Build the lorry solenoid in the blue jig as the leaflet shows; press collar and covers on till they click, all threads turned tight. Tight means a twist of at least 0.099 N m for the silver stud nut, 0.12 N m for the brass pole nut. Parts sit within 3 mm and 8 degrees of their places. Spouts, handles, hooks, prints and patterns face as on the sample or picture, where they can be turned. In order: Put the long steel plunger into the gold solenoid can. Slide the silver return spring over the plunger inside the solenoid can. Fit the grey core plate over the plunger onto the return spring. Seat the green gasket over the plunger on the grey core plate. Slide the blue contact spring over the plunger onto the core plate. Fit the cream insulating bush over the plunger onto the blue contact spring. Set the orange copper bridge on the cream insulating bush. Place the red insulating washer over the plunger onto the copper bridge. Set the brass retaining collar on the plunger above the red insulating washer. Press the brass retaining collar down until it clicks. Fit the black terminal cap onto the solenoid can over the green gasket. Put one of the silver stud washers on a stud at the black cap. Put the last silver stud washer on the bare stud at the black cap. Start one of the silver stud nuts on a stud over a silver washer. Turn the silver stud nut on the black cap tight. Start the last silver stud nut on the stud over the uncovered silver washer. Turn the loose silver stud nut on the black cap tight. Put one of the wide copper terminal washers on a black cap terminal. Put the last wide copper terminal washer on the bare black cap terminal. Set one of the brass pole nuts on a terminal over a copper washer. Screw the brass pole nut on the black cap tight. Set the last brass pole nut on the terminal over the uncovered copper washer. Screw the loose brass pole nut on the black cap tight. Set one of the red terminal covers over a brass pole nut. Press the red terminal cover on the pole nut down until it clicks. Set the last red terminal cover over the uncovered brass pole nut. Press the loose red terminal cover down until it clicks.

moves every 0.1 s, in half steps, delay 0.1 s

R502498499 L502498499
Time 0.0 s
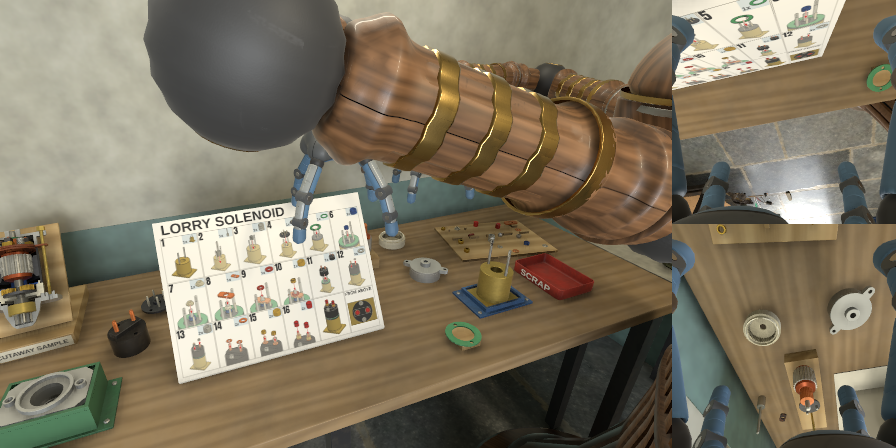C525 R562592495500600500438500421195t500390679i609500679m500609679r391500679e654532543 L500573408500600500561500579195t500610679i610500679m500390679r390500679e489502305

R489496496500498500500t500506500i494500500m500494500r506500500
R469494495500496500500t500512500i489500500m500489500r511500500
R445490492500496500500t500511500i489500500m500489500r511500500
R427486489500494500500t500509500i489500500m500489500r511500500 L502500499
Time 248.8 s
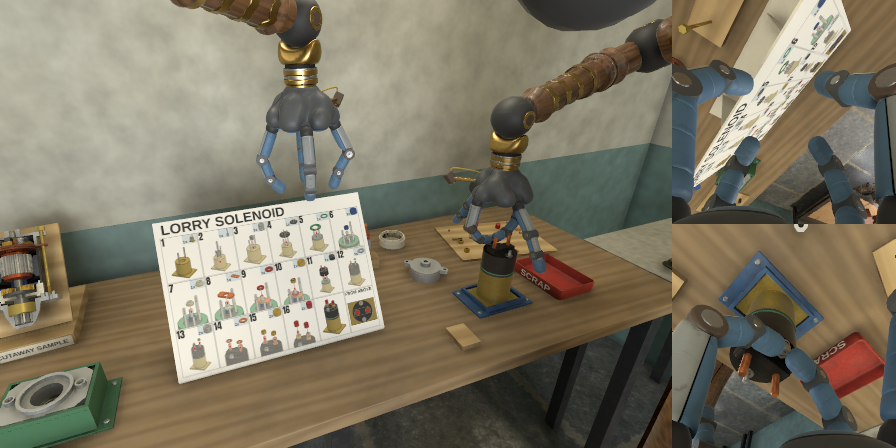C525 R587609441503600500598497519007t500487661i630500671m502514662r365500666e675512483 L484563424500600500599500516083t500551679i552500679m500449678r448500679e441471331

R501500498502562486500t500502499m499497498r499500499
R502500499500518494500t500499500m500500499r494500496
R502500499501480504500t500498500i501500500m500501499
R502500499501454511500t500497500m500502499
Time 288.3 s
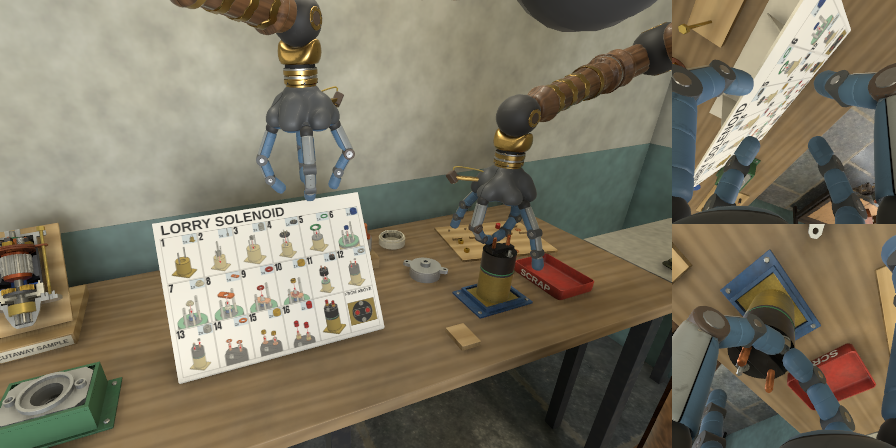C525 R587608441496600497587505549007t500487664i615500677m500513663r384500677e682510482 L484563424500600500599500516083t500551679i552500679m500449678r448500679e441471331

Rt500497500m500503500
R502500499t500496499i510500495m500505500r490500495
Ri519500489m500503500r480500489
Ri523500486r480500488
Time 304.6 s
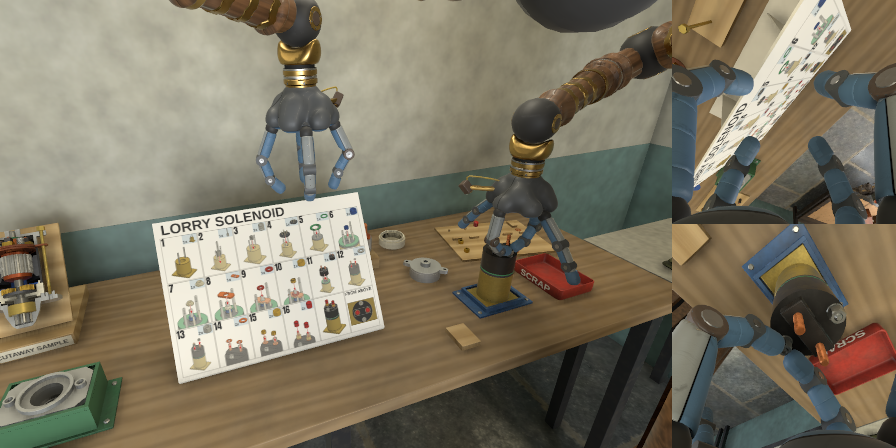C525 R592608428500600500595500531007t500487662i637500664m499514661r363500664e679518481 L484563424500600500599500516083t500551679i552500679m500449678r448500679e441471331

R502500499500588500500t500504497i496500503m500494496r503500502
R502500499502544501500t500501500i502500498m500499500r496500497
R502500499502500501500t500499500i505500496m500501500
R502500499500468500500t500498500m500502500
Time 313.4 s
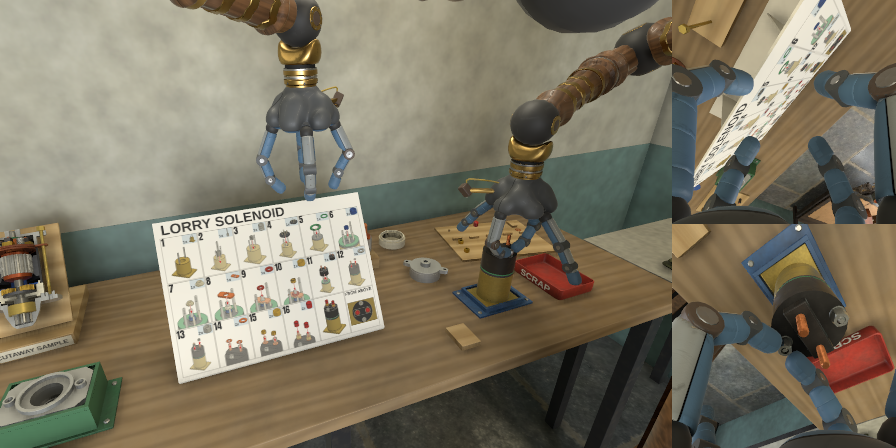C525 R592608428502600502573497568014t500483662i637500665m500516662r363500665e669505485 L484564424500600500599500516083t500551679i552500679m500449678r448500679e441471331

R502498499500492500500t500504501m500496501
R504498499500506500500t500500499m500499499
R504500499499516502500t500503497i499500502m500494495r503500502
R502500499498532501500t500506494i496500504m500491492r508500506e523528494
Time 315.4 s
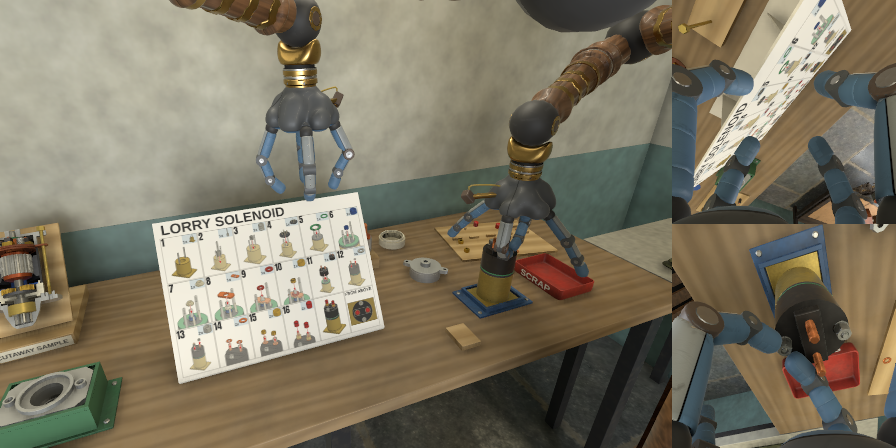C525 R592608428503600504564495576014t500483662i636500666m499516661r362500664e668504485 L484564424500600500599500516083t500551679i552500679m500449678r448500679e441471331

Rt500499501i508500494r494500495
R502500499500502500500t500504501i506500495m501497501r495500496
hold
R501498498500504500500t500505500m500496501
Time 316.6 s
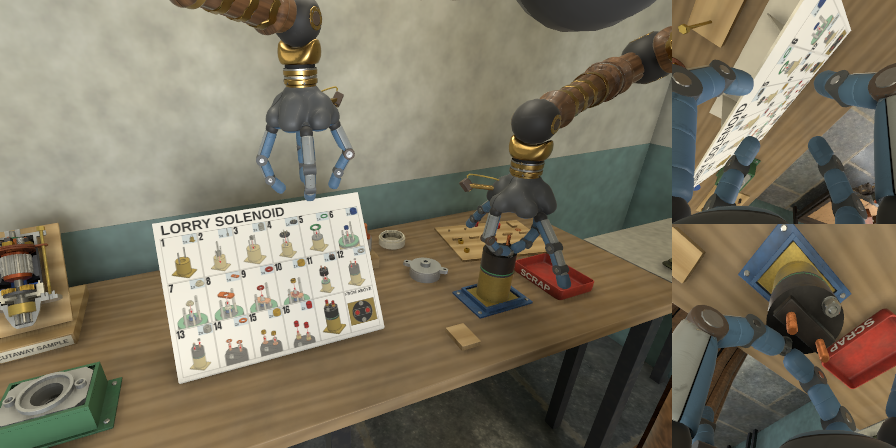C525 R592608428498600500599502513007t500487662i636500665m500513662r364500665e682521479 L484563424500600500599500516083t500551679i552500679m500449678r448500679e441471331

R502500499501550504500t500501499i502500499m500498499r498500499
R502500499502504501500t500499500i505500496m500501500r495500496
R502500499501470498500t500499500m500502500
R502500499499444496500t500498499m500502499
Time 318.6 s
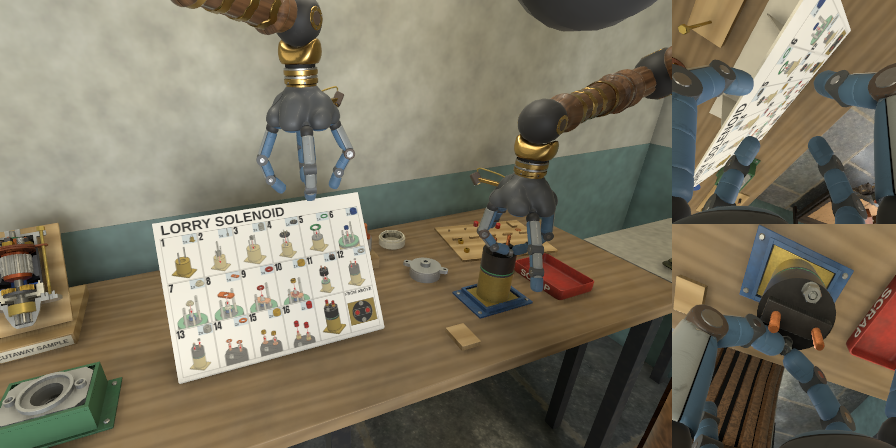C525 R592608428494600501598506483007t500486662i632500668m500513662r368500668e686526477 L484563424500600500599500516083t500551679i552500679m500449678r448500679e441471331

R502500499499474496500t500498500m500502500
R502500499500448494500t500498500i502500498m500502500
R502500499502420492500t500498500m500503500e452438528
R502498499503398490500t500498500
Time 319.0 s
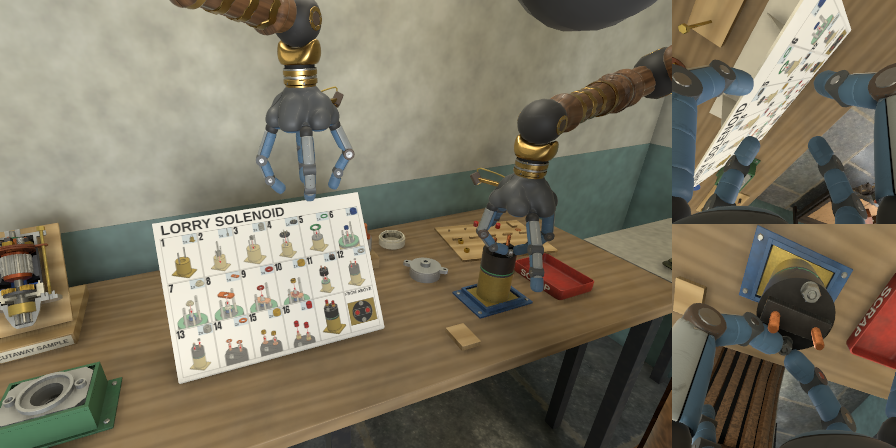C525 R592608428498600500600502509012t500484662i638500664m500515662r363500665e680517481 L484564424500600500599500516083t500551679i552500679m500449678r448500679e441471331

R501498498505390489500e428422527
R501498498505402491500i508500494m500497501r491500493
R502498499504442495500m500496501
R504498499502484499500m500496500
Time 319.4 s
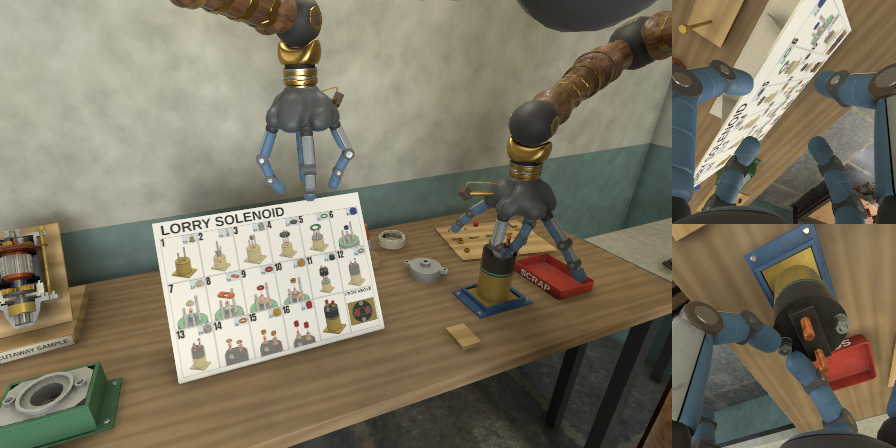C525 R592608428504600504567494574014t500482662i642500661m500516663r358500661e667504485 L484564424500600500599500516083t500551679i552500679m500449678r448500679e441471331

R505500497500504500500t500501499i501500499m500499498r499500499
R503500497498512499500t500503498i496500503m500496495r503500502
R501500498498528501500t500506496i493500506m500492493r506500505
R501500498496548505500t500506496i492500506m500490493r508500506
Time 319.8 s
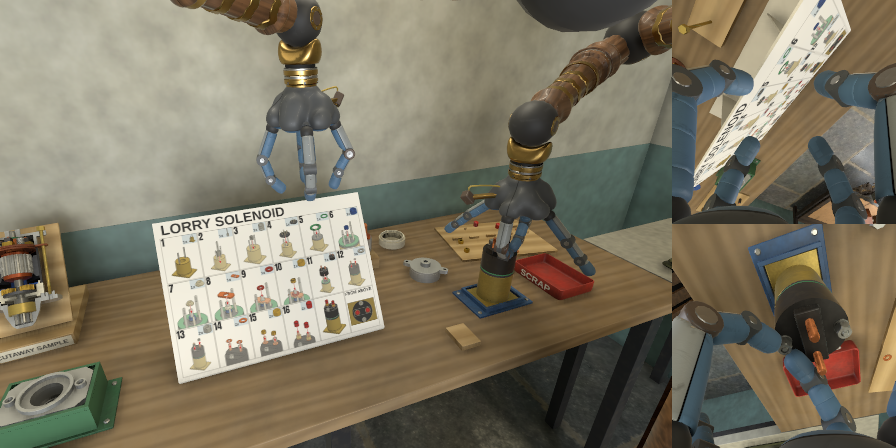C525 R592608428504600504570494572010t500484661i643500660m500514661r356500659e668505485 L484563424500600500599500516083t500551679i552500679m500449678r448500679e441471331

R502500499495578509500t500503498i492500506m500494496r508500506
R502500499496600513500t500502499i492500506r508500506e576576474
R502500499498608514500t500503499i492500505m501493496r508500505
R502500499499598512500i495500503m501494497r505500503
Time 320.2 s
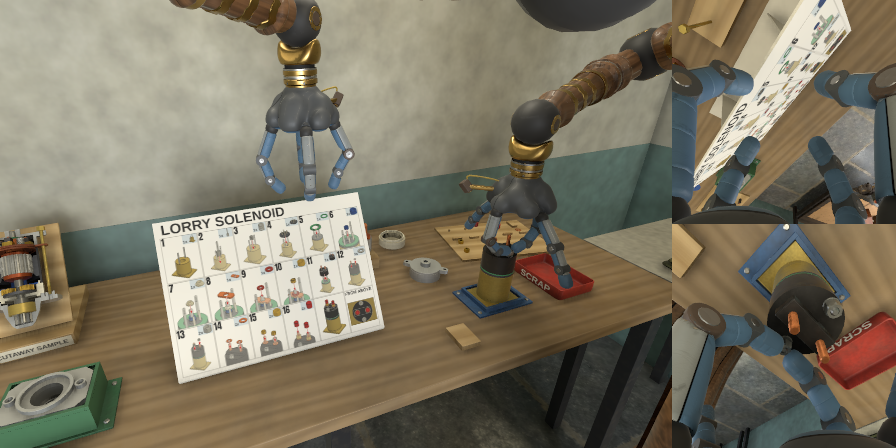C525 R592608428498600500598502518008t500485661i634500667m499513661r365500666e682520480 L484563424500600500599500516083t500551679i552500679m500449678r448500679e441471331

R502500499500558508500t500501499i501500499m500498499r499500499
R501500498501514502500t500500499i506500496m500501500r494500496
R500500500501478498500t500499499m500502500
R502500501500450494500r497500498
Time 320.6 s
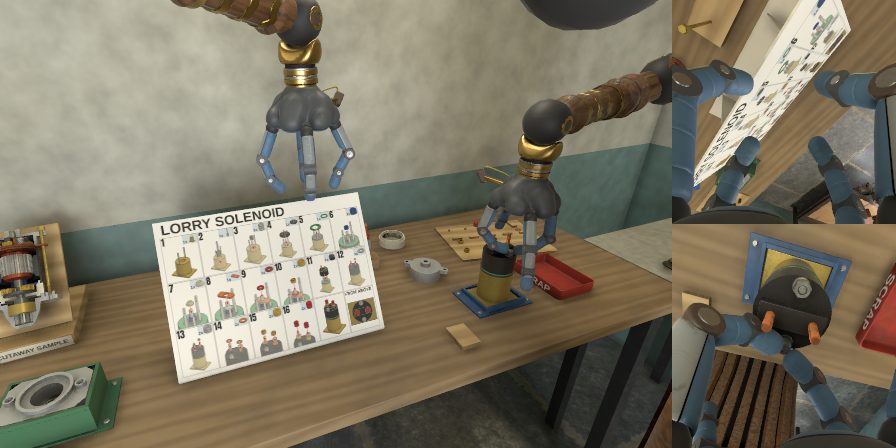C525 R592608427494600501599506485009t500485660i634500666m500513661r365500666e685524478 L484563423500600500599500516083t500551679i552500679m500449678r448500679e441471331

R502500499501422490500e450442527
R502500499503400488500
R502498499506392487500
R501498498507398490500t500498502i510500492m501502501r490500493
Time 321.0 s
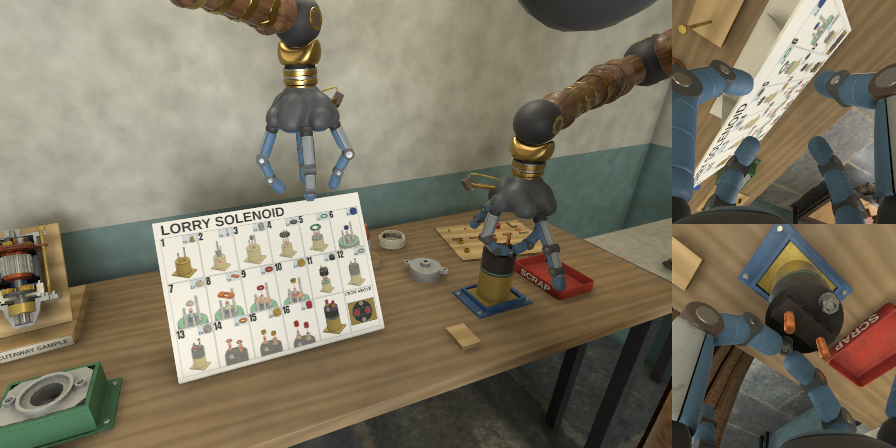C525 R592608428501600501589498546011t500484660i636500665m499515661r364500665e672509484 L484564424500600500599500516083t500551679i552500679m500449678r448500679e441471331

R501498498504438493500t500501500i507500495m501497498r493500495
Rt500501500i502500499m501497498r499500499
R504500499500502500500i494500504m500496498r506500504
R504500499499510502500i494500505r507500505
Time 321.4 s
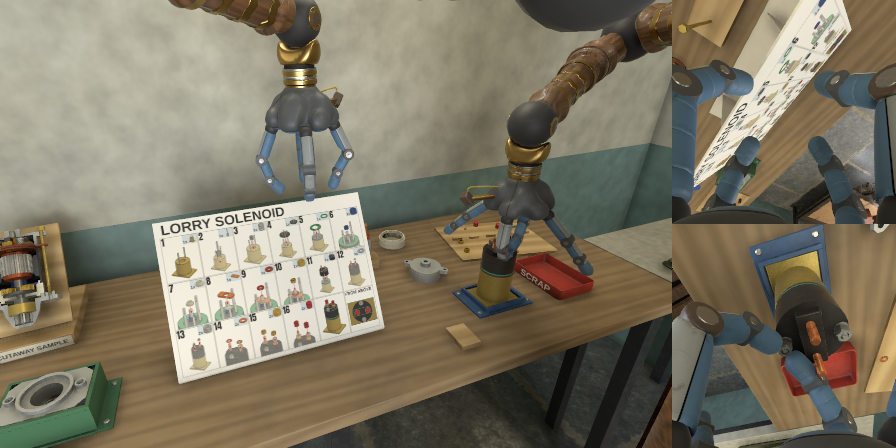C525 R592608428505600505565493576011t500484661i642500661m500515661r359500662e665503485 L484564424500600500599500516083t500551679i552500679m500449678r448500679e441471331

R502500499498526501500i494500504r505500504
R502500499496546505500i496500503e536536492
R503500497495576509500r503500502
R503500497494600513500
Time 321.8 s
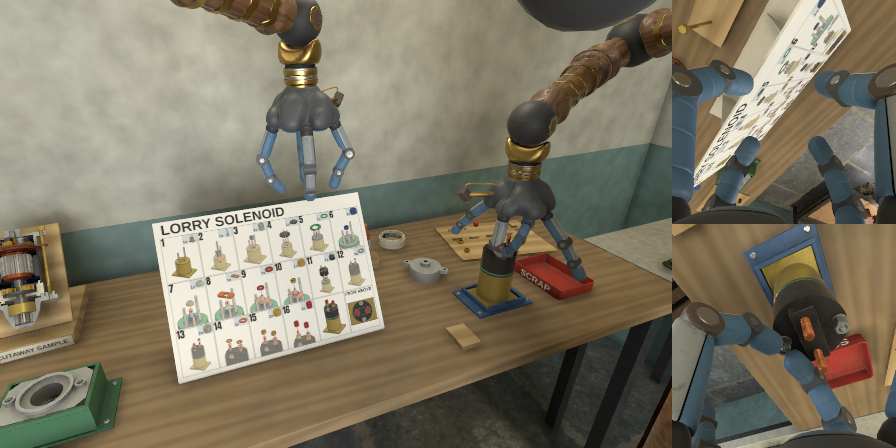C525 R592608428503600502583496556010t500484661i635500666m500514660r365500666e673510483 L484564424500600500599500516083t500551679i552500679m500449678r448500679e441471331

R502500499497606516500t500501500i498500501m499497499r502500501e580586467
R502500499500600515500r501500501
R503500497499564510500t500501500i502500499m499499500r498500499
R501500498501520504500t500499501i509500494m499502502r492500494
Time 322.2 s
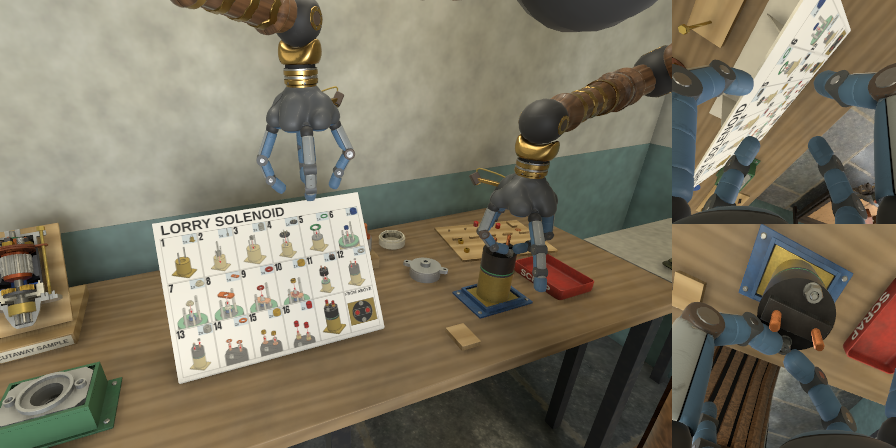C525 R592608428494600501599506485009t500484661i632500668m500513660r367500667e687526477 L484563424500600500599500516083t500551679i552500679m500449678r448500679e441471331

R501502498501480498500t500498501i511500492m500505502r488500491
R501502498500452494500t500497501i510500492m500505502r489500491
R502500501501426490500m500505502
R502498501504402487500m500502501r498500498
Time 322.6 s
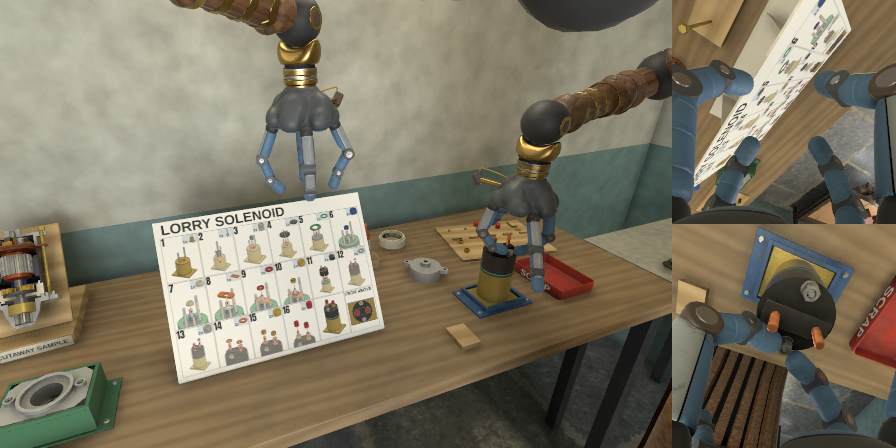C525 R592608427496600500600504506016t500482662i644500659m500517662r355500659e681518481 L484564424500600500599500516083t500551679i552500679m500449678r448500679e441472331

R502498499506392485500e417422528
R501498496508396488500
R502498499506432493500
R502498499
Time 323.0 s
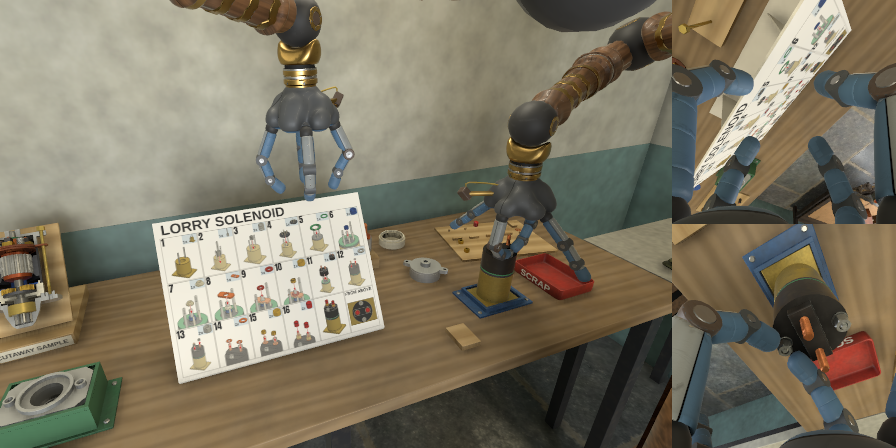C525 R592608428504600505568493573018t500481663i646500657m500519663r354500657e665503485 L484564424500600500599500516083t500551679i552500679m500449678r448500679e441471331

R504498499500498500500
hold
hold
hold
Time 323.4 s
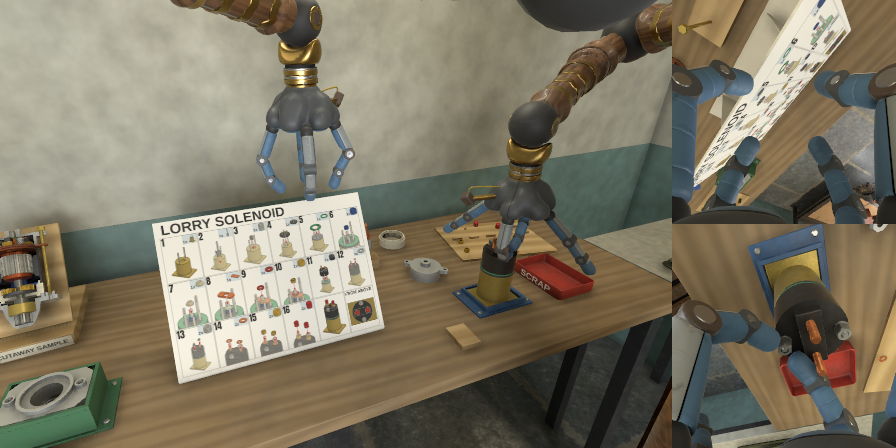C525 R592608428505600506564493576018t500481663i646500657m500519663r354500657e665503485 L484563424500600500599500516083t500551679i552500679m500449678r448500679e441471331

hold
R501500496
hold
hold
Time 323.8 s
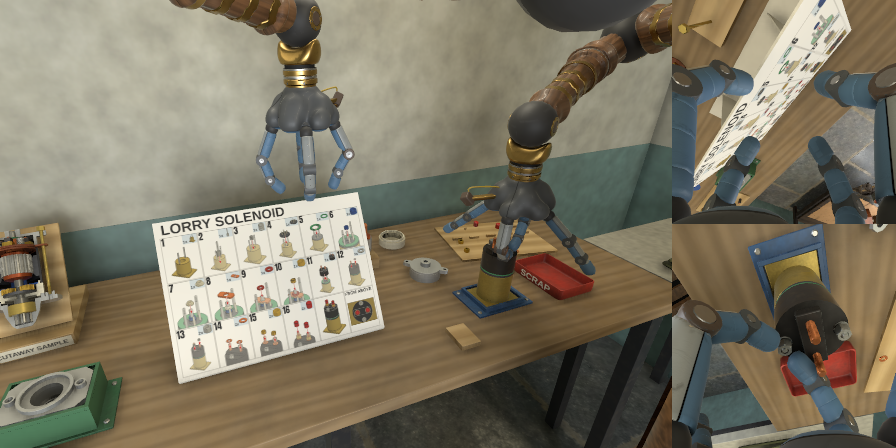C525 R592608427505600506565493576018t500481663i646500657m500519663r354500657e665503485 L484564424500600500599500516083t500551679i552500679m500449678r448500679e441471331

hold
R502498501t500505500m500495500
R502498501500502500500
R502498499500504500500m500495499
R502500499500510500500t500502500m500499499
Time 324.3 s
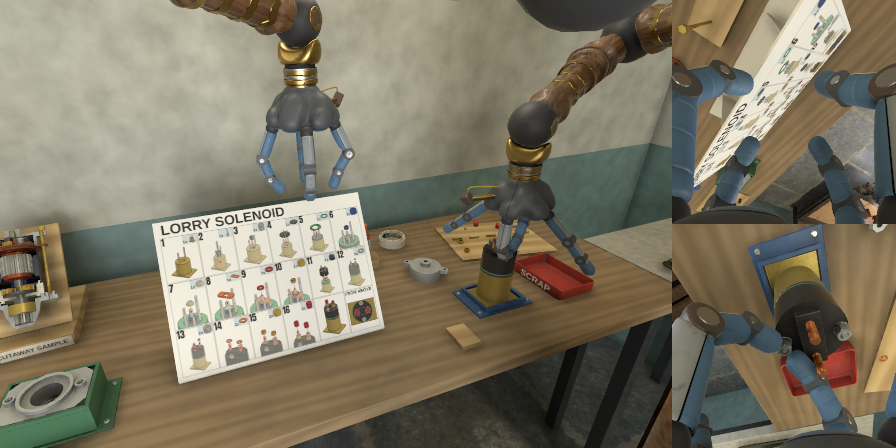C525 R592608428505600506565493575011t500485663i646500657m500516664r354500657e665503485 L484563424500600500599500516083t500551679i552500679m500449678r448500679e441471331

R502500499498526501500t500502498i499500501m500495496r502500502
R502500499496546505500t500505496i495500504m500491493r506500505
R502500499495574511500t500507494i491500508m499487491r508500506
R502500499494596515500m499488492r508500506e584574476
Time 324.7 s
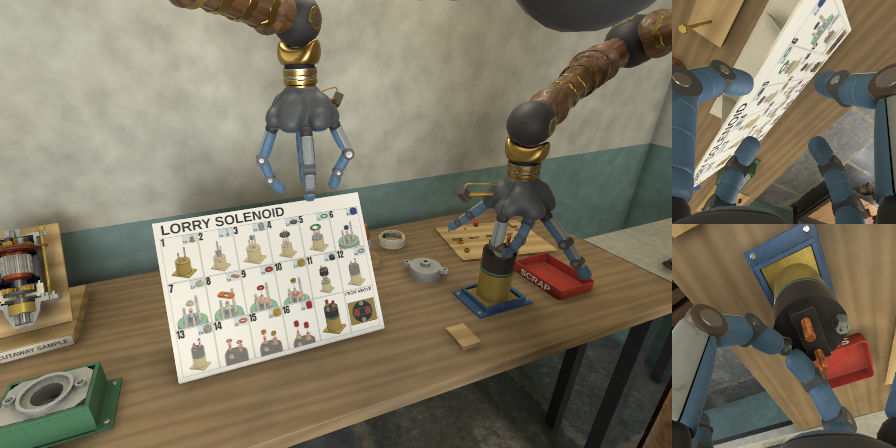C525 R592608428503600503583496555009t500486662i643500660m501515662r357500660e673510483 L484564424500600500599500516083t500551679i552500679m500449678r448500679e441471331

R504500499495604517500i492500506r508500506
R503500497499600516500t500505496m500491494
R503500497502564509500t500502499i501500500m500497498r500500499
R501500498501518502500t500500499i505500496m501501500r495500496
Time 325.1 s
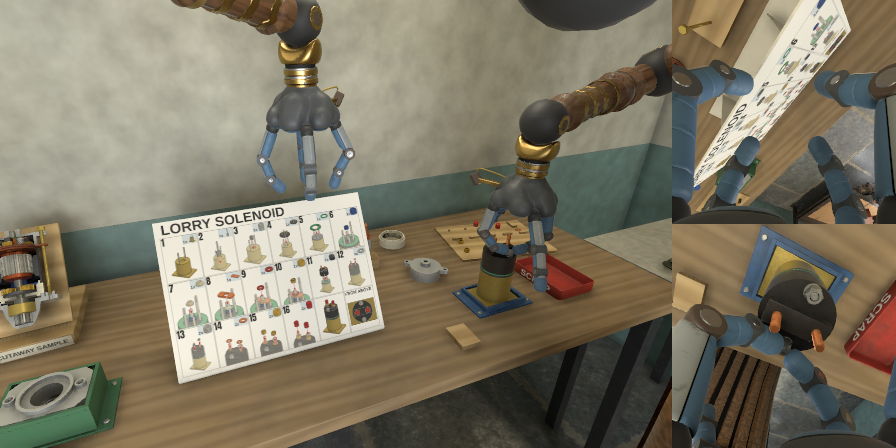C525 R592608428493600501599508485008t500486662i634500667m500514662r366500667e687526477 L484563424500600500599500516083t500551679i552500679m500449678r448500679e441471331

R501500498501478498500t500499500m500502500r495500496
R501500498500452494500t500498500m500502500
R502500501501426488500t500497500m500502500e448442529
R502498499503402484500m500502500
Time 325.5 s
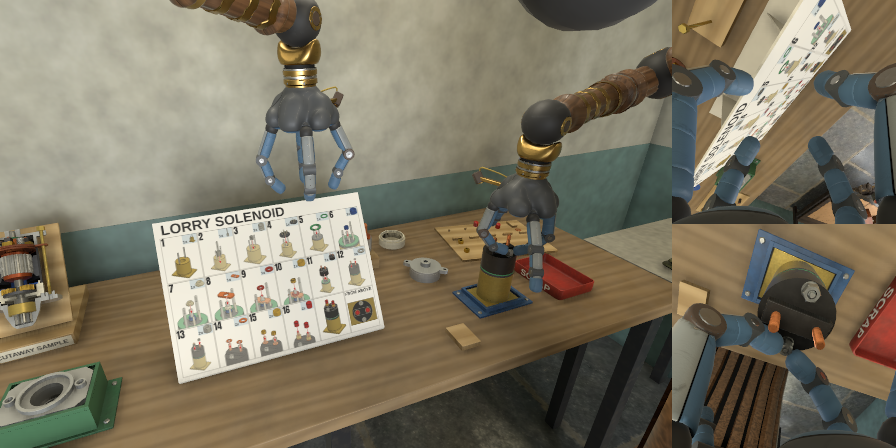C525 R591608427495600500600504506012t500484662i639500663m500516662r362500663e681518481 L484564424500600500599500516083t500551679i552500679m500449678r448500679e441471331

R501498498506392485500
R501498498508396488500t500501501i507500494m500498501r493500495
R502498499507432492500t500504501m500496501
hold
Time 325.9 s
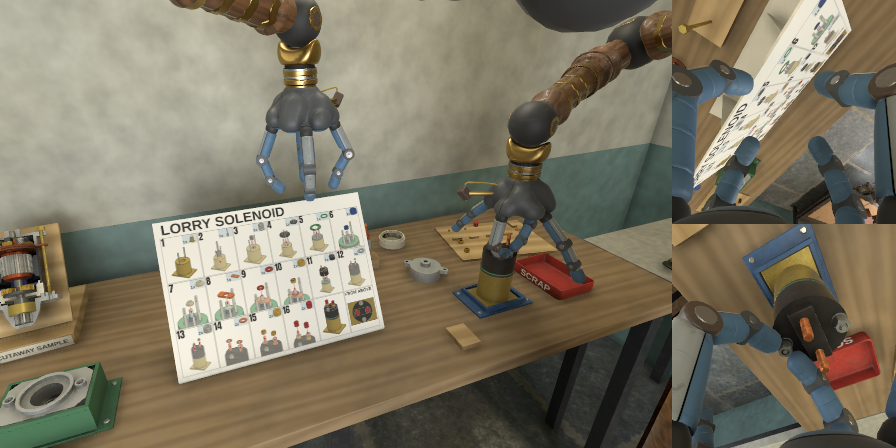C525 R592608428505600506568493573014t500483662i642500661m500517663r358500660e664503485 L484564424500600500599500516083t500551679i552500679m500449678r448500679e441471331

R504500499501502498500t500505500m500500499
R504500499500510500500t500500499m500498499
R502500499497524503500t500503498i498500502m499494496r502500502
R502500499494544507500t500505495i492500506m499489493r507500506
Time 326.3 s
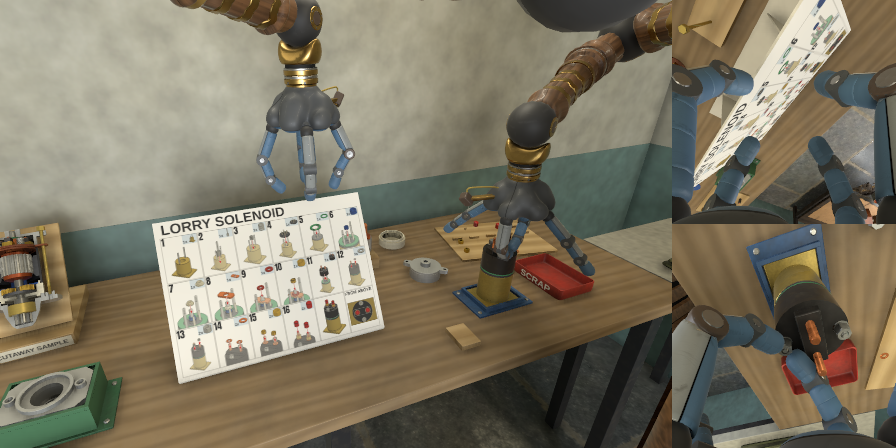C525 R592608428505600506568492573011t500486663i646500658m501516664r354500658e665504485 L484563424500600500599500516083t500551679i552500679m500449678r448500679e441471331

R502500499493572510500t500507495m499488492e567558486
R504500499494596515500t500507495i492500506m499488492r508500506
R504500499495606517500i492500506r508500506
R503500497499604518500t500506495m499490493
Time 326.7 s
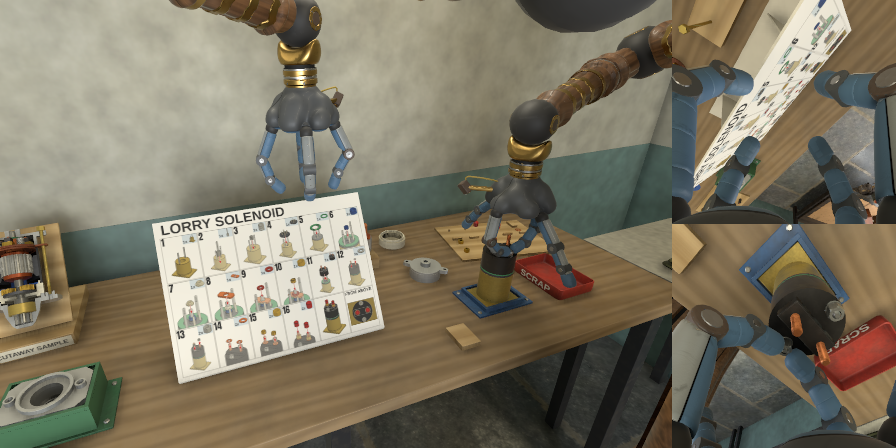C525 R592608428498600500598502522008t500486663i637500664m500514663r362500665e682518480 L484563424500600500599500516083t500551679i552500679m500449678r448500679e441471331

R503500497501568513500t500503498i499500500m500496498r499500500
R501500496501522504500t500500499i505500496m500501500r495500496
R501502498501482496500t500499500m500502500r495500496
R502502501500456492500t500498500m500502500
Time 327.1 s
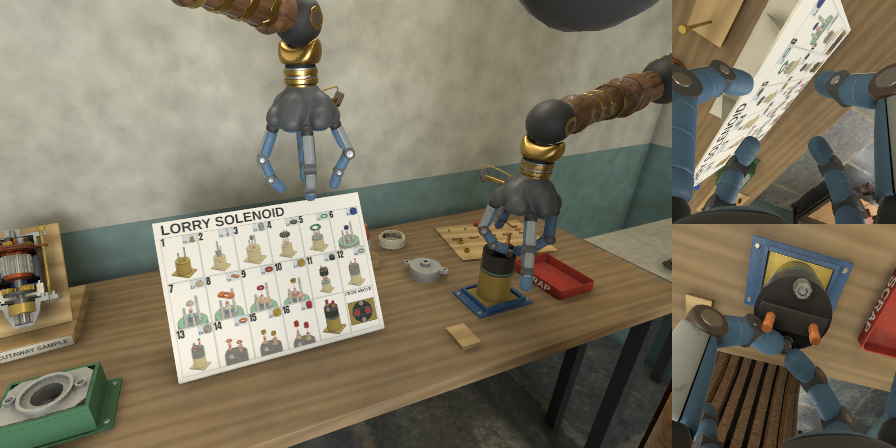C525 R591608427492600501598509483009t500486662i636500665m501515663r363500665e686524478 L484563423500600500599500516083t500551679i552500679m500449678r448500679e441472331

R502500501501428488500t500497500m500503500e450444527
R501500498503404484500t500497500m500503500
R501498498507392483500i501500499m500502500r499500499
R501498496508392486500t500501501i508500494m499498500r493500494
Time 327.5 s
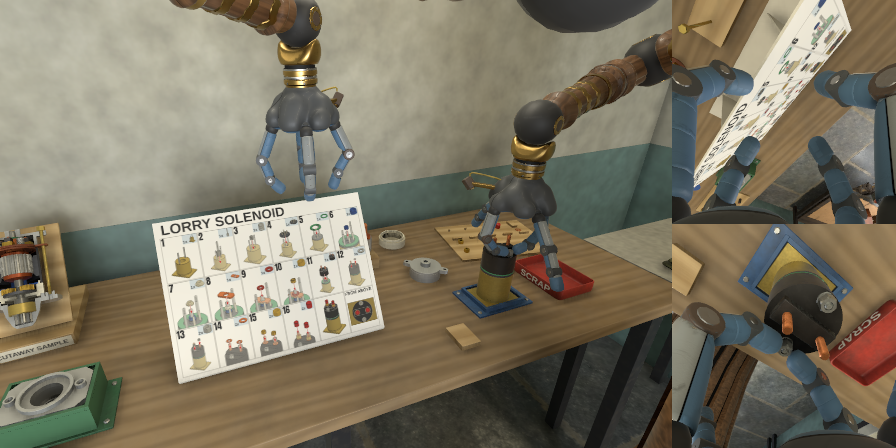C525 R592609428502600501591498542015t500483662i638500663m501518663r361500663e671509484 L484564424500600500599500516083t500551679i552500679m500449678r448500679e441471331

R503498497507428490500t500504501m499495500
R502498499
R504498499500500500500t500505500m500500499
R504500499499508502500t500501499m500498498
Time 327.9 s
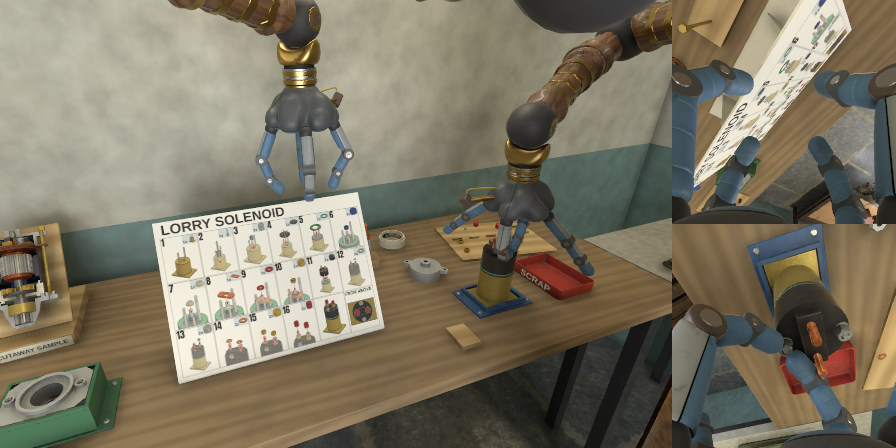C525 R592608428506600507565491576011t500486663i646500658m500516664r355500658e663502485 L484564423500600500599500516083t500551679i552500679m500449678r448500679e441471331

R502500499497522503500t500504497i497500502m500493496r503500502
R502500501494542505500t500506494i493500506m500489493r508500506
R502500501493570510500t500507494i492500506m500488492e566552488
R504500499493594517500t500508494i492500506r508500506
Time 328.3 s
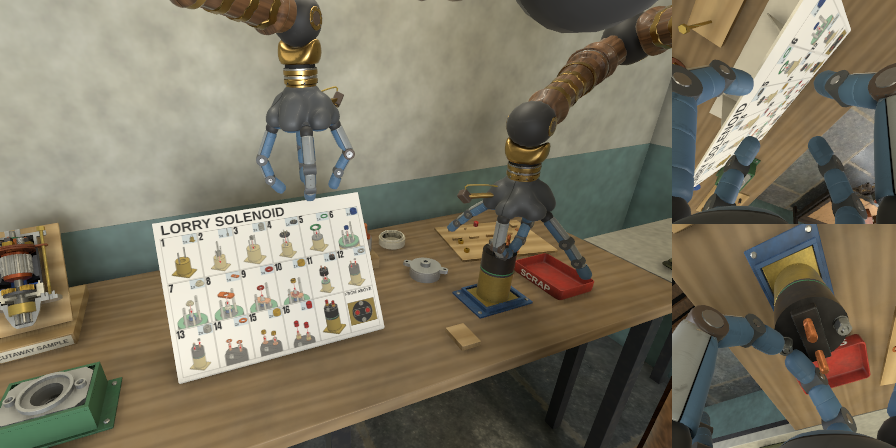C525 R592608427504600503581495558009t500487663i642500661m500515662r359500661e671509484 L484564424500600500599500516083t500551679i552500679m500449678r448500679e441471331

R504500499494606519500i492500506r508500506
R504500499499604518500t500507495i493500505m500490494e584590460
R502500499501572513500t500503498i499500501m500496498r501500500
Rt500500499i504500497m500501500r495500496
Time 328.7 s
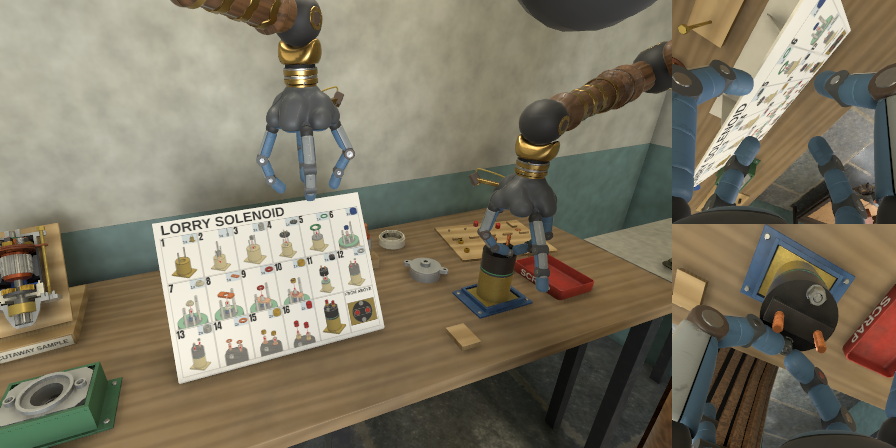C525 R592608427492600501599508487008t500486663i633500668m500514662r367500667e688525477 L484563424500600500599500516083t500551679i552500679m500449678r448500679e441471331

R502502499501486498500t500499500
R502502499500456494500t500498500i504500497m500502500
R502500499501428488500t500497500m500503500
R501500498503406482500
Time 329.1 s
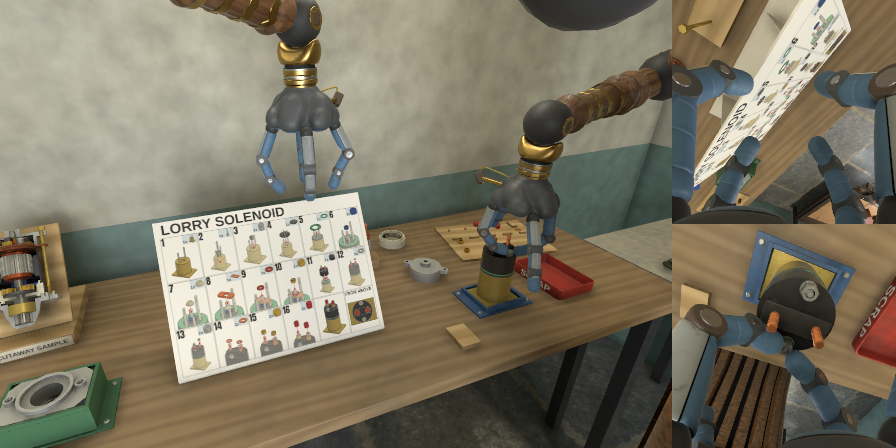C525 R592608427494600500600506503012t500485663i637500664m500516662r362500663e682518480 L484564424500600500599500516083t500551679i552500679m500449678r448500679e441471331

R501498498507394481500
R501498498509392484500t500501500i508500493m500500501r492500494e405424520
R502498499507424490500t500505500m500496501
R502498499504470495500
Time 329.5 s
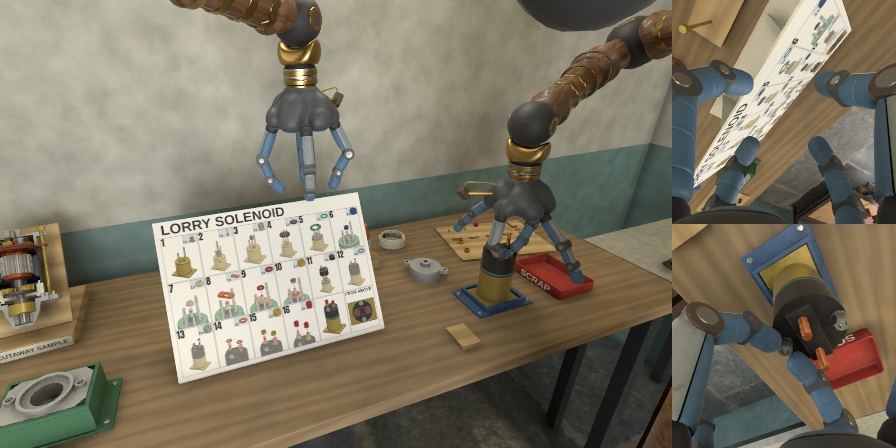C525 R592609428506600506569492572015t500483663i641500661m500518663r358500661e663503485 L484564424500600500599500516083t500551679i552500679m500449678r448500679e441471331

R505498497501498498500t500505500i503500498m500498500
R504500499500508500500t500501498m500496497
R504500499497522503500t500504495i497500503m500492493r505500504
R502500501496540507500t500507493i493500506m499488490r508500506
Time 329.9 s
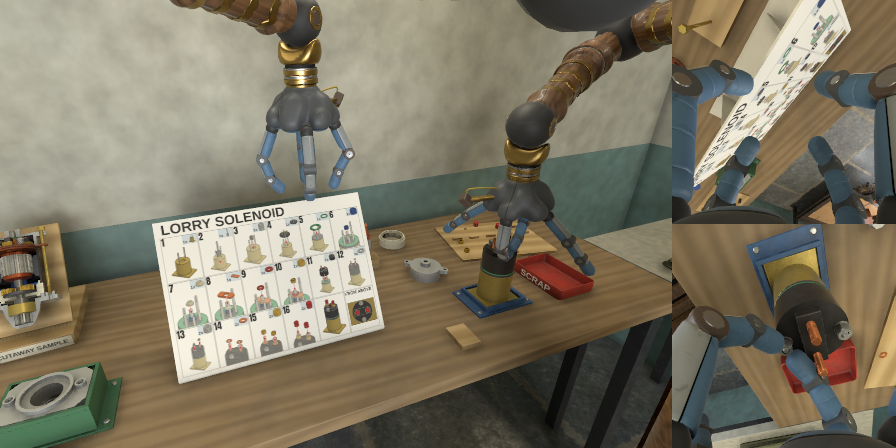C525 R592608427507600507568491573011t500486663i646500657m500516663r354500658e664503485 L484563424500600500599500516083t500551679i552500679m500449678r448500679e441471331

R502500499493566510500i493500506m499489492
R504500499491592516500i492500506m499490494r508500506e592572479
R504500499494604521500i492500506r508500506
R505500497498606522500t500507495i493500505m499491494r507500505
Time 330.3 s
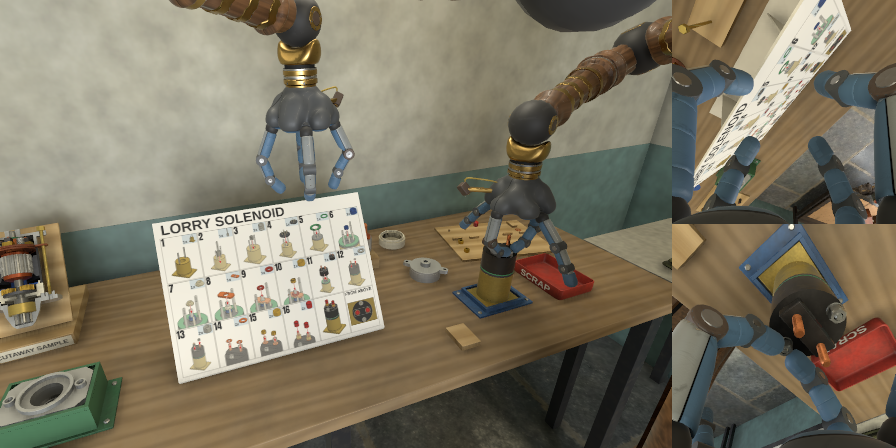C525 R592608428499600500597501525009t500486662i638500664m501515661r364500665e681517481 L484564424500600500599500516083t500551679i552500679m500449678r448500679e441471331

R503500497500576515500t500503498i499500501m499496498r501500500
Rt500499500i505500497m499500500r495500496
R502502499501490498500m499502500
R502502499500462494500t500498500m500503500
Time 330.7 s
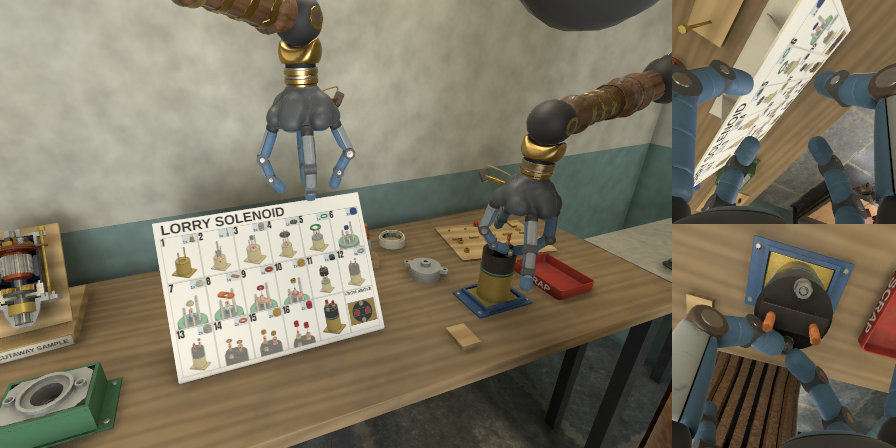C525 R592608427490600501598510483008t500486662i638500665m501514661r365500665e688524477 L484563423500600500599500516083t500551679i552500679m500449678r448500679e441471331

R501502498501432488500t500497500m500503500
R502500499505406483500e418428532
R501498498508394479500i500500499
R501498498510392480500t500499500i501500499r499500499
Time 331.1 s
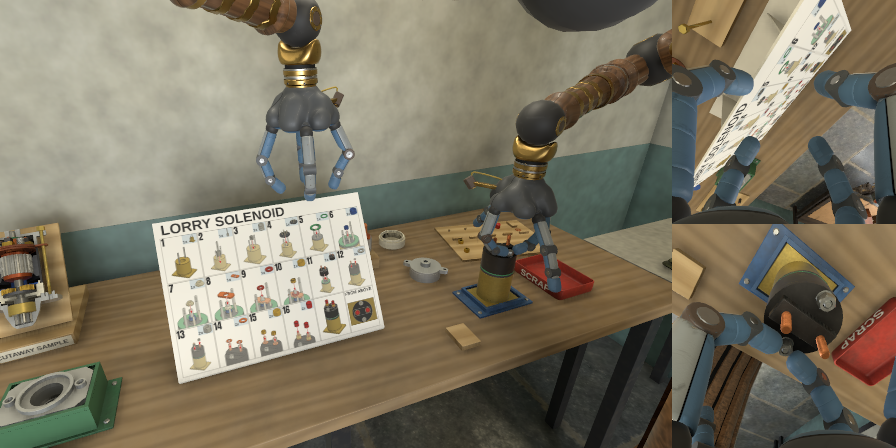C525 R592609427501600501592499539014t500483662i640500663m501517661r363500664e671509484 L484564424500600500599500516083t500551679i552500679m500449678r448500679e441471331

R501498498508420488500t500499501i504500497m500501501r495500497
R502498499504464495500t500499501i505500496m499501501
Ri504500497r495500497
Ri502500498r497500498
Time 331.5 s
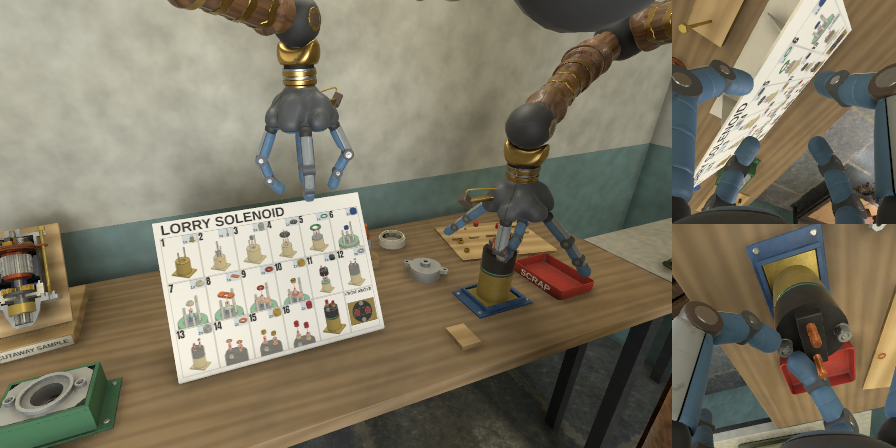C525 R592608428507599508564489576016t500482663i643500661m500518662r358500661e661502485 L484564423500600500599500516083t500551679i552500679m500449678r448500679e441471331

Rt500499500i503500497r498500498
Rr499500499
Rt500503500m500498501r499500499
Rt500505500i501500499m500496501
